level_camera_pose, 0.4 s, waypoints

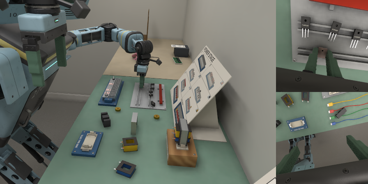R -184 179 463, 0 100 0, -7 0 -100, 110. L 44 498 1117, 0 100 0, -15 0 -99, 20. Base. Camera 523, 2 44 90, 100 -5 0
R454545366500600500493500400110 L511624529500600500485500401020 B500500500

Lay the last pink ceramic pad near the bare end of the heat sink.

L509620529500600500486500401018
